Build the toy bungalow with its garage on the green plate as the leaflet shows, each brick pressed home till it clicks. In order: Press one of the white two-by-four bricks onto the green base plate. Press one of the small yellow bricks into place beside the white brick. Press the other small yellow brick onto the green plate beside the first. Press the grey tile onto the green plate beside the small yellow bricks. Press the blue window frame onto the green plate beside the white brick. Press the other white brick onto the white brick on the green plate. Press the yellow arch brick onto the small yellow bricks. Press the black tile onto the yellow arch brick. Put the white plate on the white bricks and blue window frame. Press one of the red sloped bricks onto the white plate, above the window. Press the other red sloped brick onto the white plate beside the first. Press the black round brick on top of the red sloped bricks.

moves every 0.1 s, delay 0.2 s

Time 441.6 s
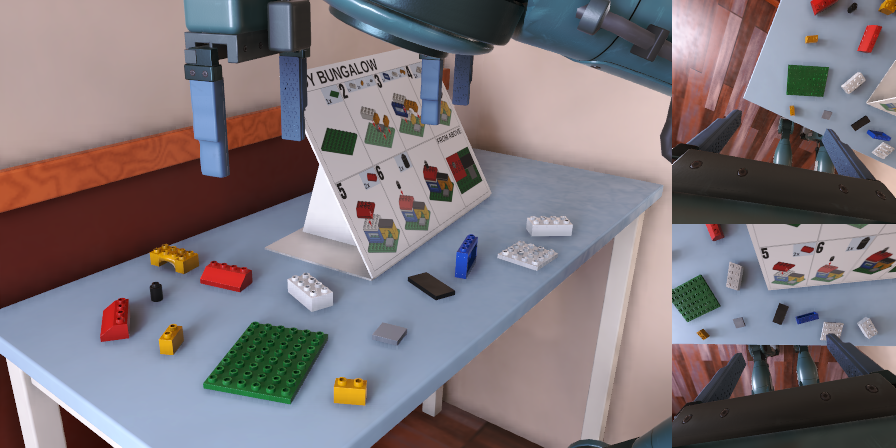C522 R534546446499600500545501589110e584506499 L484539382500600499546500589110e508497312

hold
B501498495
B503493483
B506487468
B509481453
B511476441
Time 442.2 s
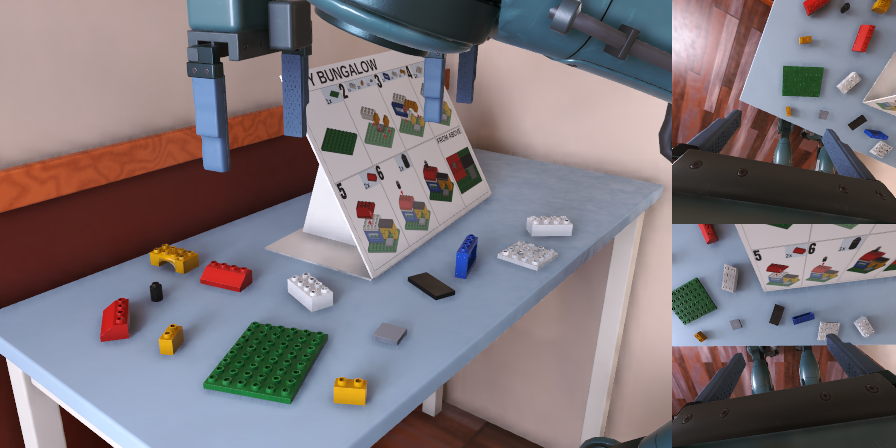C522 R536546451500600500548500588110e587506501 L484539388500600500549500587110e506497315

B512472433
B512471431
B511472433
B510475438
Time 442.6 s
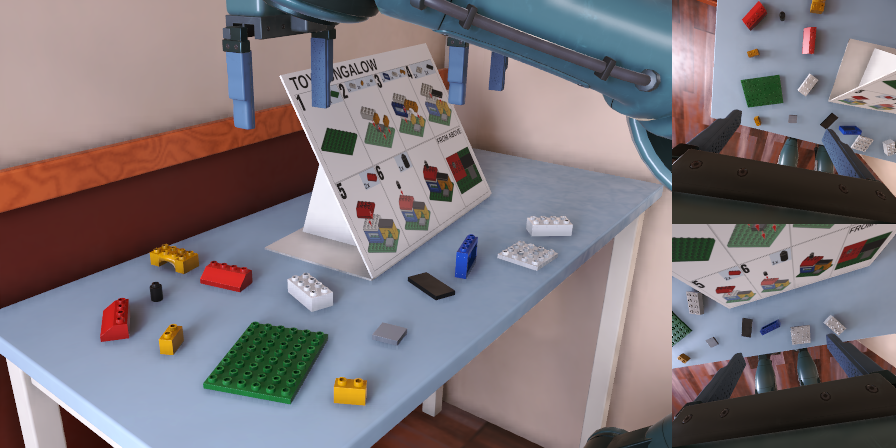C522 R551546476499600500563501577110e608506515 L488539423500600499564500577110e498497345

B509479448
B507484461
B505490476
hold
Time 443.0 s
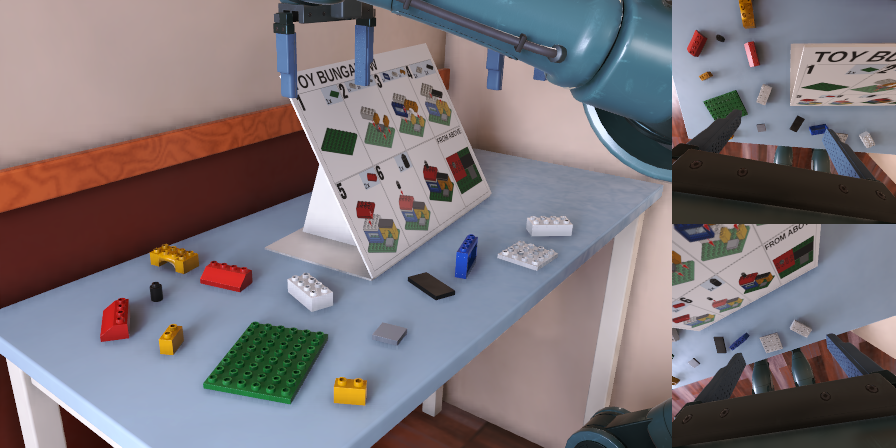C522 R570546497499600500576501565110e635506525 L499539456500600499576501565110e494497379

hold
hold
hold
hold
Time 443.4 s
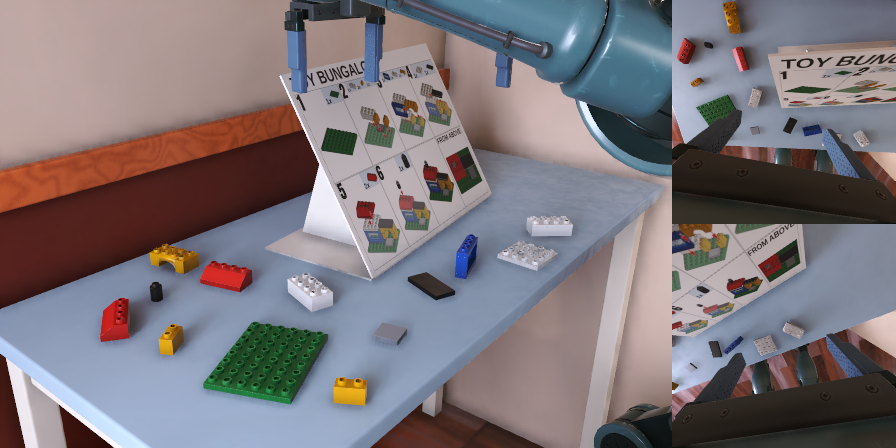C522 R573546500499600500578501563110e641506527 L501539461500600499578501563110e495497387

R501500508 L499507497500501500460
R503500518 L497516492500501500460
R505500531 L495527487500502500460
R506500541 L494535484500503500460
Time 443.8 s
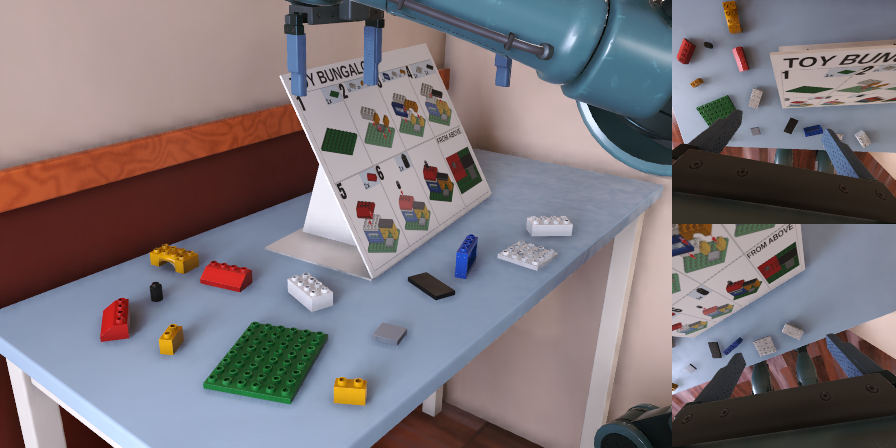C522 R573546502499600500577501563110e641506527 L501541460500600499578501562104e494497386

R507501547 L493540480500503500460
R508501549 L492543479500503500464
R508500550500500500500 L492544479500503500500e498517478
R507500550 L492545479500504500500e500514479
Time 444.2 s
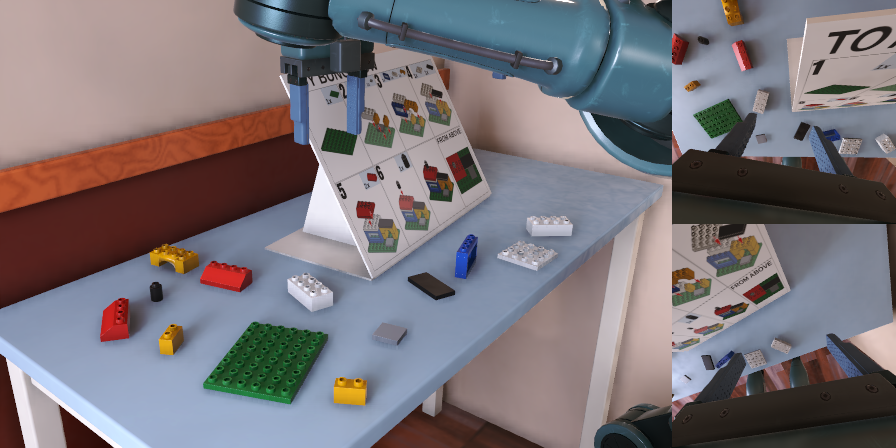C522 R576546520499600500578501563110e648509529 L498556452500600500581500559068e492504379

R507500547500500500500 L492544478500504500500
R506500543 L492543479500503500500
R505499532 L493541481500503500500
R503500521 L494538484500503500500
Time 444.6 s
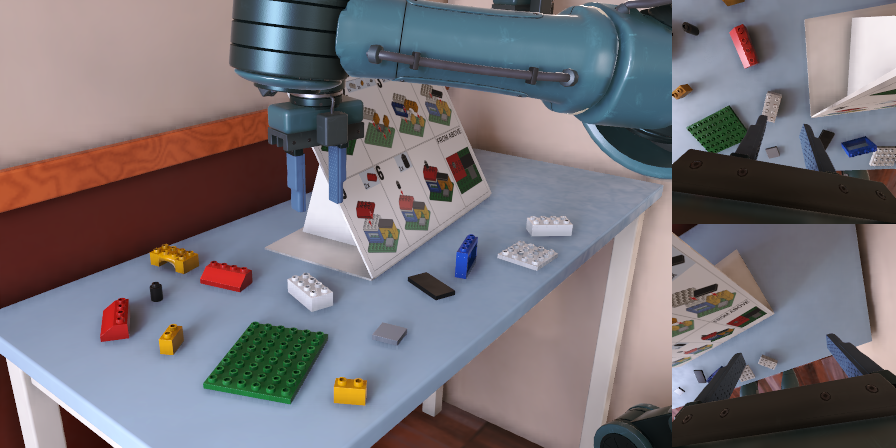C522 R580546541499600499577501563110e651510529 L494576443500600500584500554046e492512370

R501500510 L496529489500502500500
R500500503500500500500 L498519494
L499509497
hold
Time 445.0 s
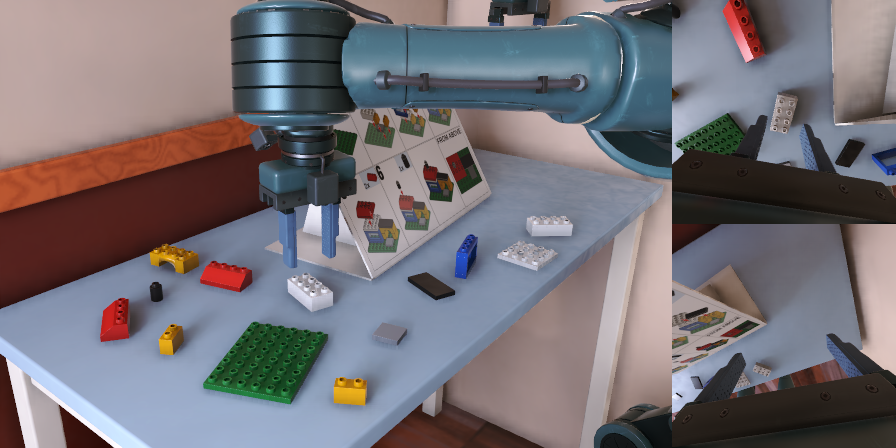C522 R581546549499600500577501563110e651510529 L492590437500600500586500551046e492518364

hold
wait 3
R499500499
hold
hold
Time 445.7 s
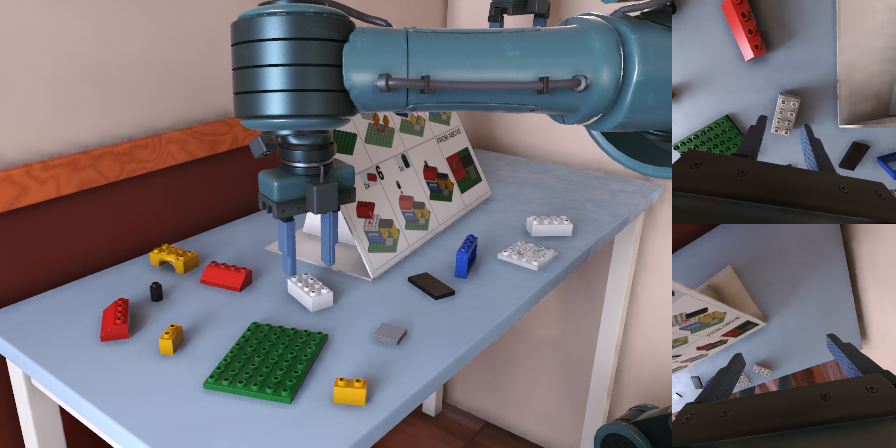C522 R581546549499600500577501563110e651510529 L492592437500600500586500551046e492519364

hold
L500509501500501500500
L501519501
L501523501
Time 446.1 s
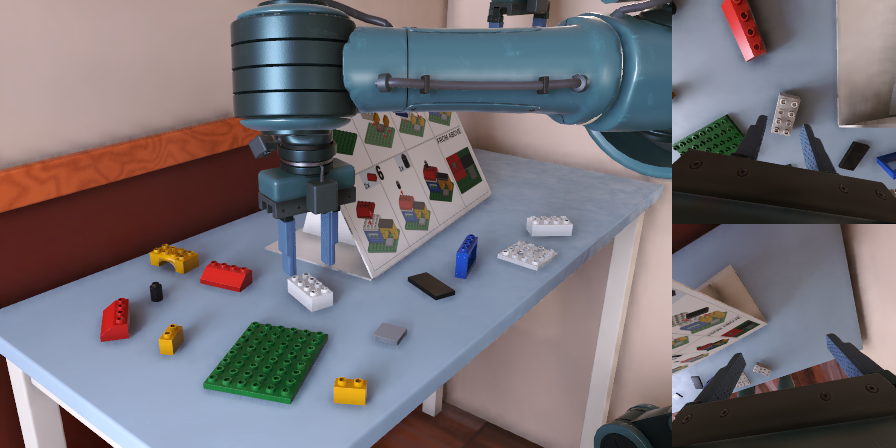C522 R581546549499600500577501563110e650510529 L492592437500600500586500551046e492519364

L500520500500500501460e499502505
L500512500500500500460
L500503500501500500460
L500500500500500500464
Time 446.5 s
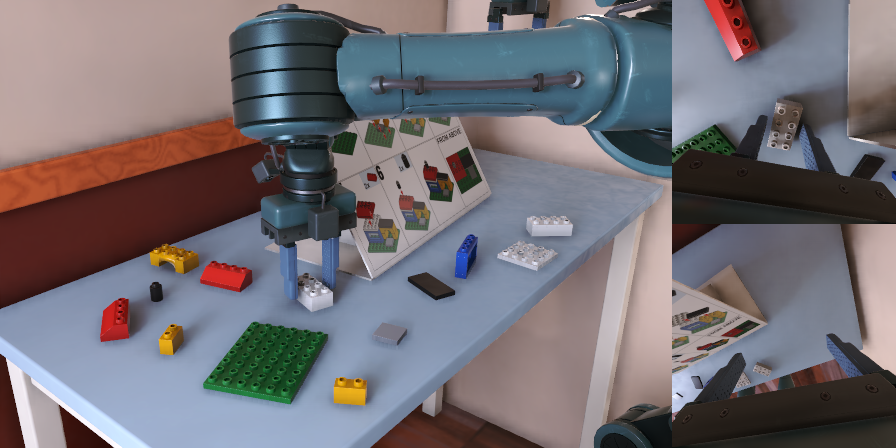C522 R581546549499600500577501563110e650510529 L492601437500600500586500551041e491521366

hold
L500500500500500500500
L500499500
L498492497500502500500
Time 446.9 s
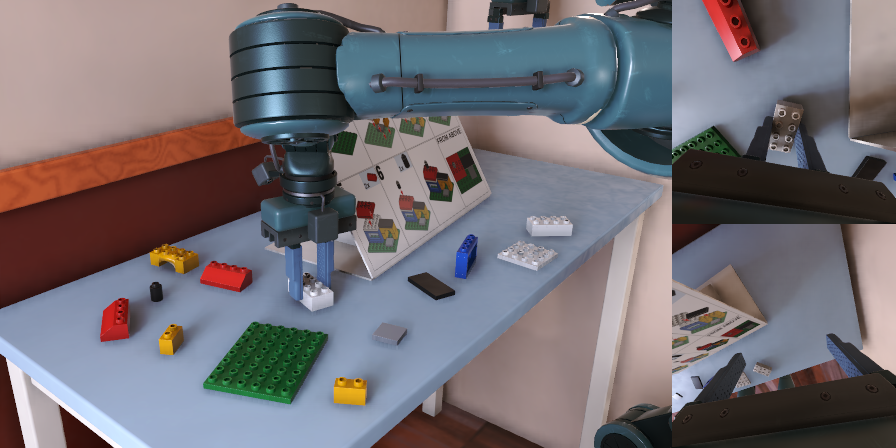C522 R581546549499600500577501563110e651510529 L492601437500600500586500551031e491521367

L496485493500506500500
L491483480500513500500
L485485468500520500500
L481491459500524500500
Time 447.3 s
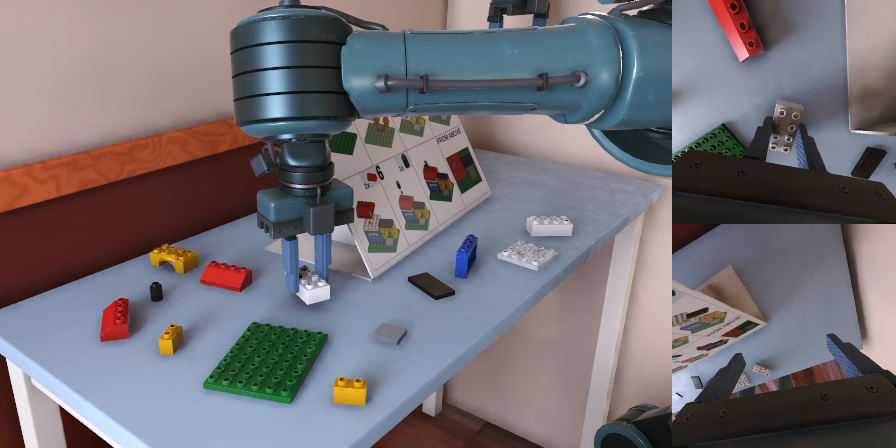C522 R581546549499600500577501563110e651510529 L491597435500600500589500545031e492520364

L479496455500526500500
L478500453500526500500
L477502453500526500500
L479503456499525501500
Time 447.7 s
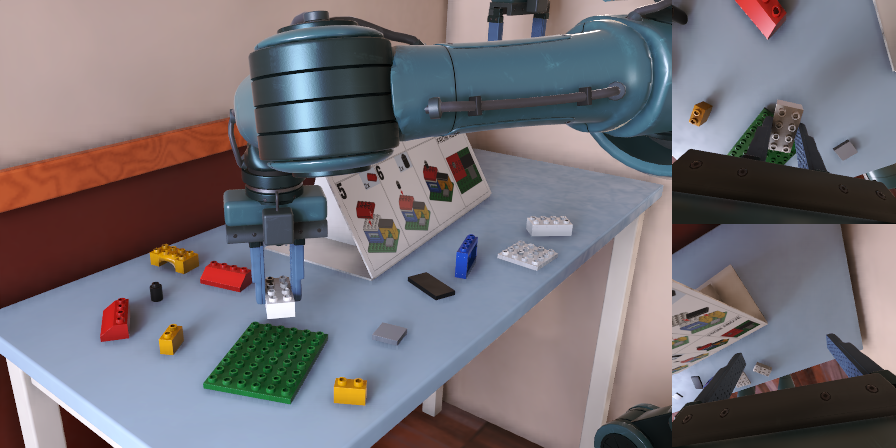C522 R581546549499600500577501563110e651510529 L482594417500600501599500510031e497521347

L481503461499523501500
L486504471499517500500
L491505481500510500500
L496503491
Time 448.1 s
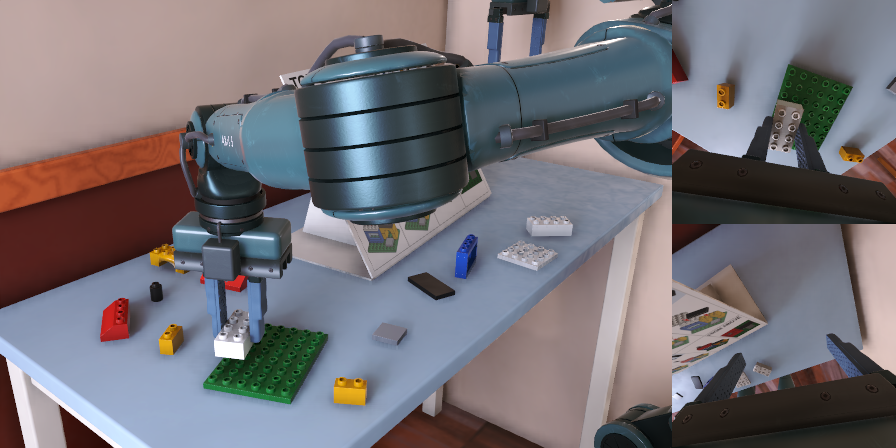C522 R581546549499600500577501563110e651510529 L473595399500600500597500476031e505523334

hold
hold
hold
L500503501
L501506501
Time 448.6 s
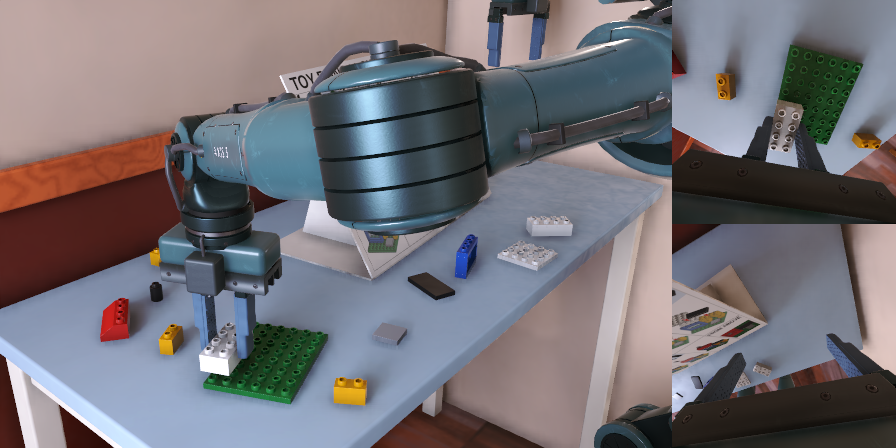C522 R581546549499600500577501563110e651510529 L471596396500600501595500470031e507523332

L501506501
L500504500
L500504500
L500504500
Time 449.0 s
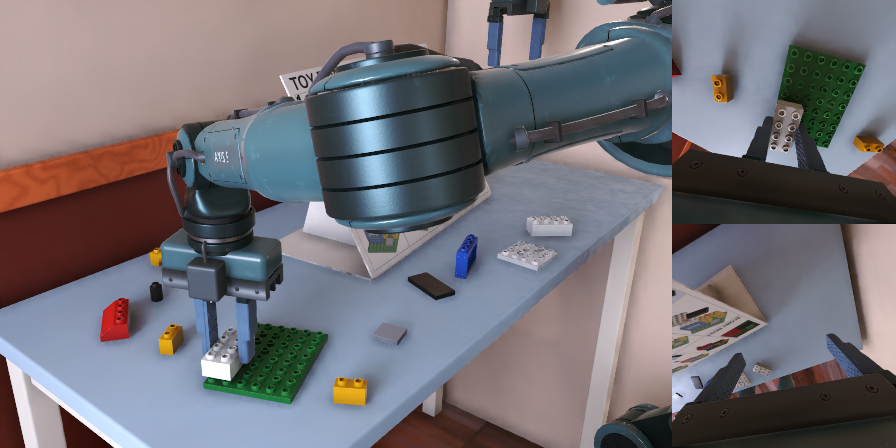C522 R581546549499600500577501563110e651510529 L472598396500600500595500470031e507523332

L500505500
L500507500
L500511500
L500515500
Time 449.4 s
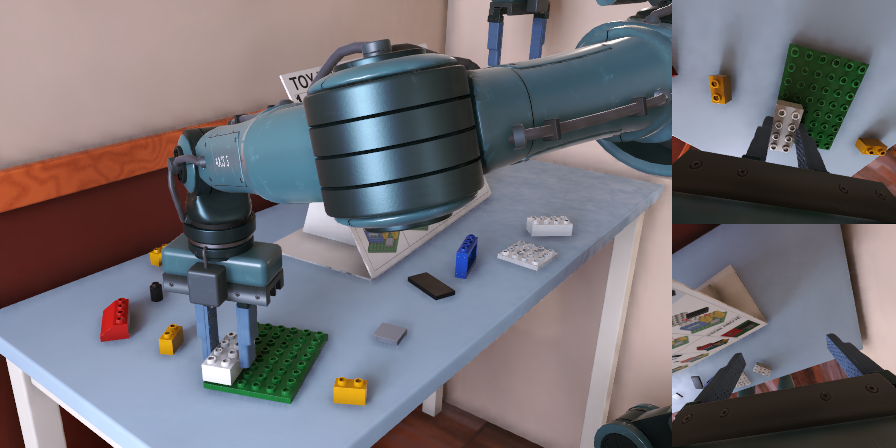C522 R581546549499600500577501563110e651510529 L472599396500600500595500470031e507523332

L500513500
hold
hold
L500507500
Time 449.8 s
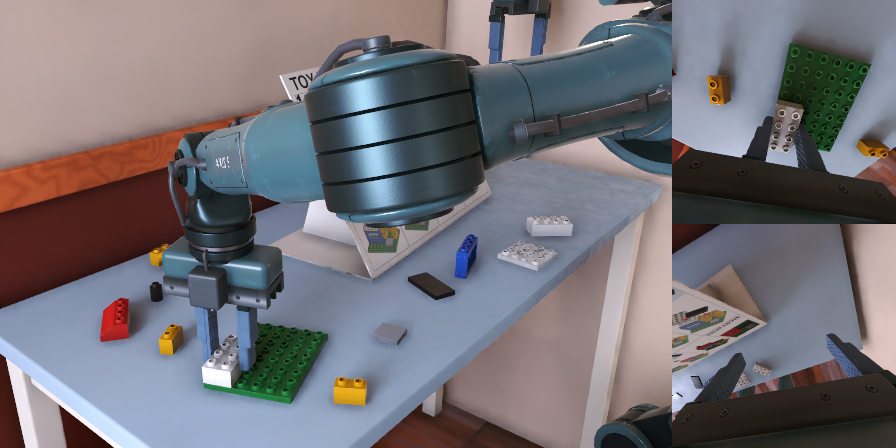C522 R581546549499600500577501563110e651510529 L472600396500600500595500470031e506523333

L500501500
L500500501
L500500501500500500510
L500500500500500500508
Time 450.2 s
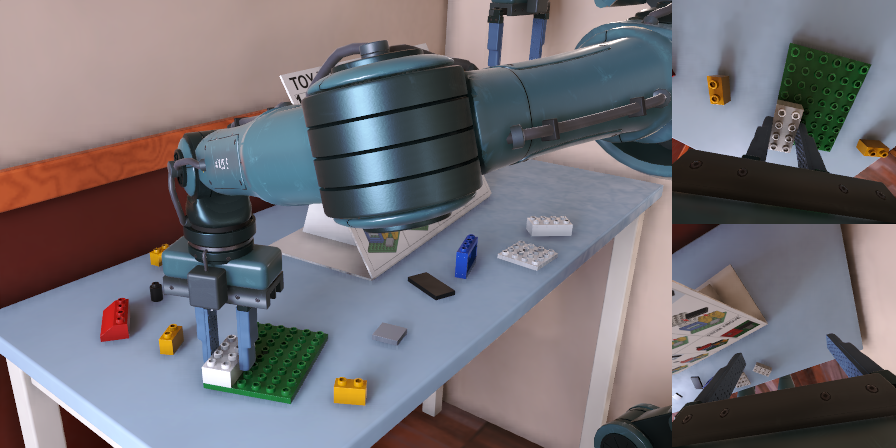C522 R581546549499600500577501563110e651510529 L472600396500600500595500470031e506523333

L500500500
hold
L500498500
L500491500
L501482500
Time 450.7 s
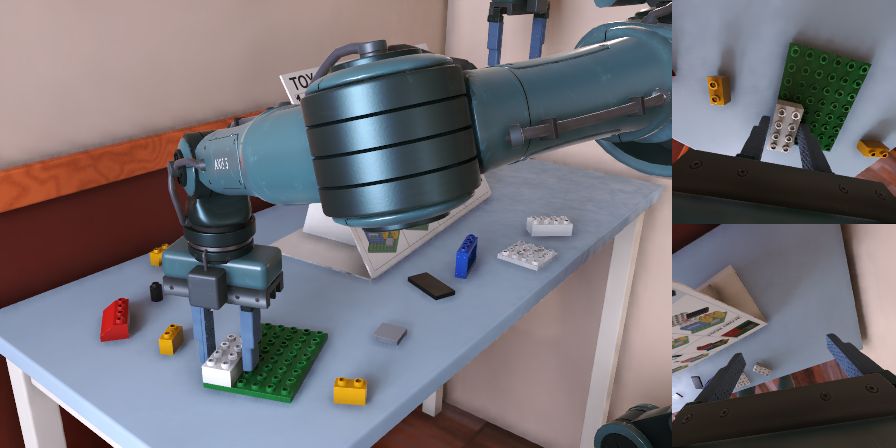C522 R581546549499600500577501563110e651510529 L472600396500600500595500470039e506523333

L503471499
L507465498500500500507
L518472495500498500500e513505487
L529486490500496500500e518508483
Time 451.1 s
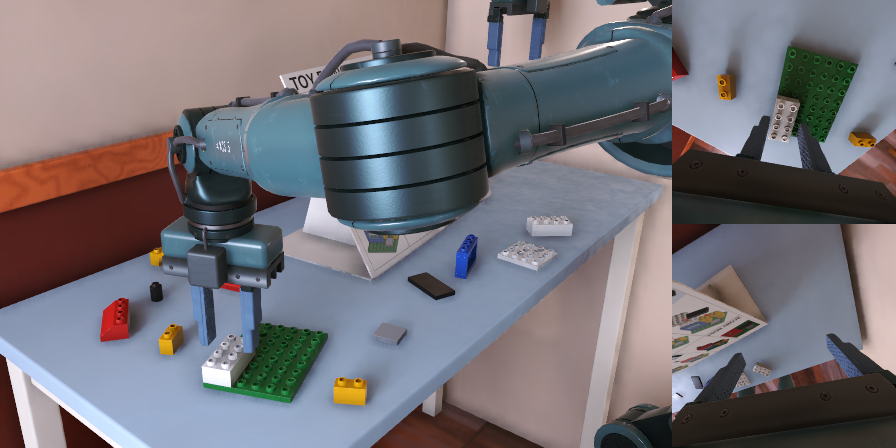C522 R581546549499600500577501563110e651510529 L472592396500600500595500470039e508523331

L539501486500495499500e523508478
L545511485500494499500e526508478
L545516485499494499500
L541514486500494500500
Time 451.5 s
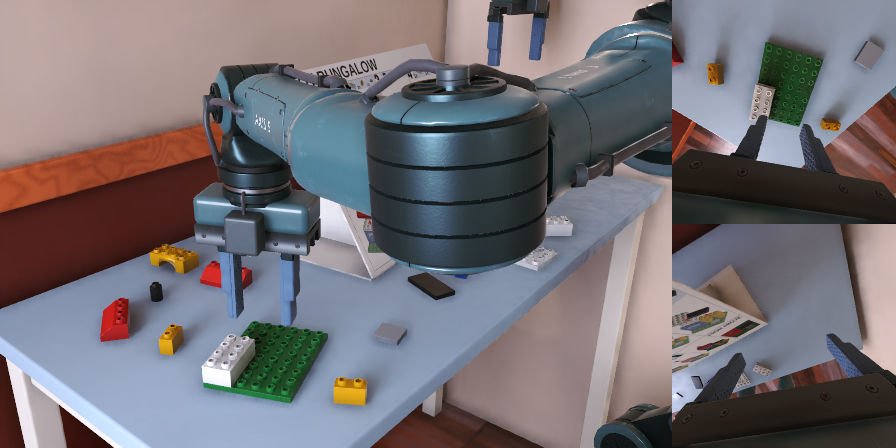C522 R581546549499600500577501563110e650510529 L484585392499600501597501475046e515525323

L532511489500496500500
L521507493500497500500
L510504497
hold
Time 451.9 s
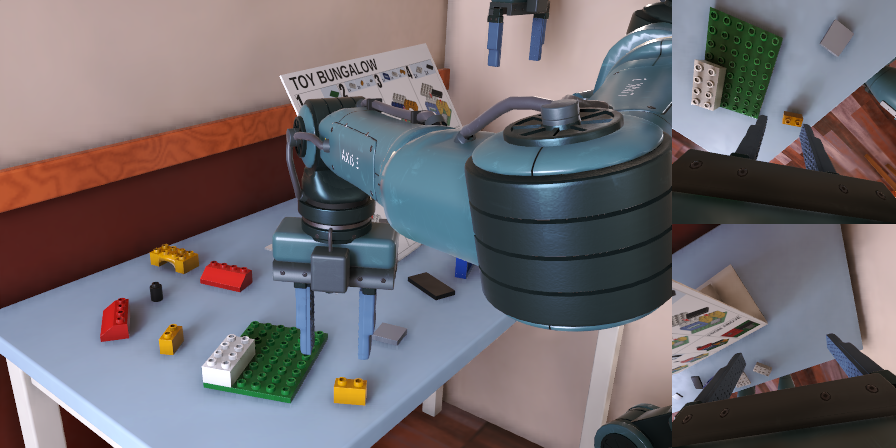C522 R581546549499600500577501563110e651510529 L501591386499600500599501483046e526527315

hold
hold
hold
L499510500
L499519500
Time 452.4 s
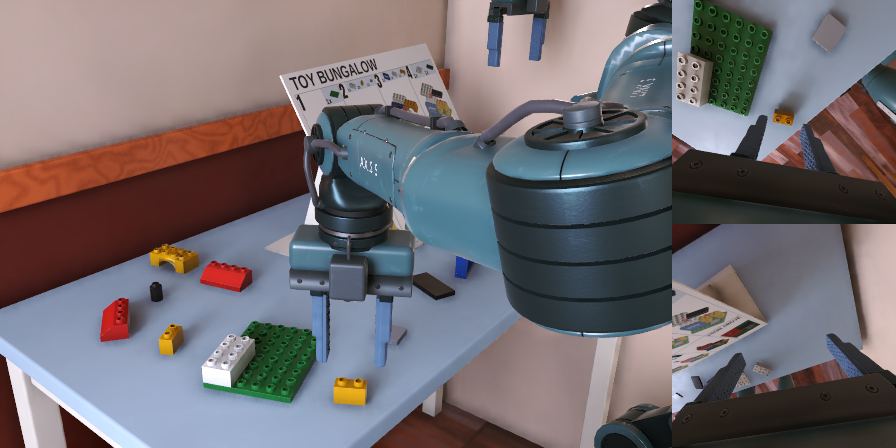C522 R581546549499600500577501563110e651510529 L503592385499600500599501484046e528527314

L500522500
L500519500500499500500e495501504
L500511500
L500503500500500500500
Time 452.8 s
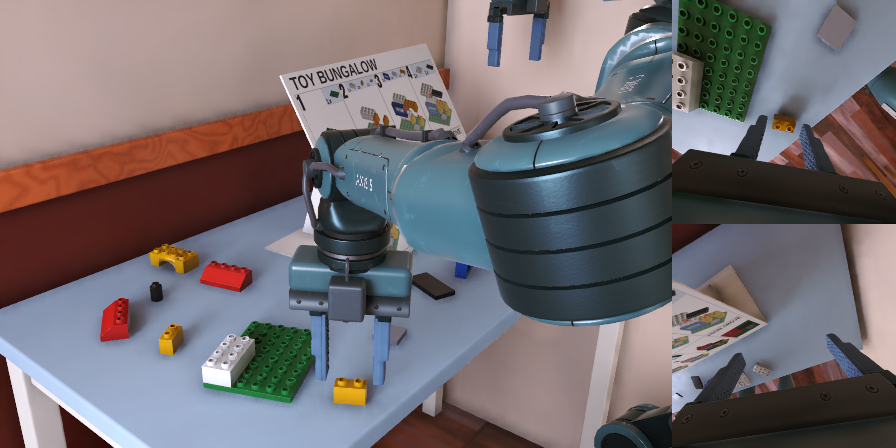C522 R581546549499600500577501563110e651510529 L503598385500600500599500484046e526526315

hold
L500500500500500500460
L500500500500500500460
L500500500500500500460
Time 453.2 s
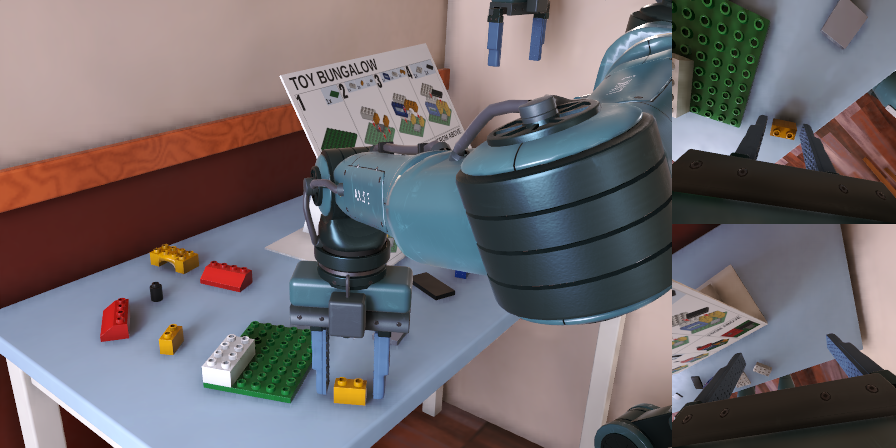C522 R581546549499600500577501563110e651510529 L503601385500600500599500485046e525527316

hold
L499499500
L495494504500501500500
L490487509500502500500
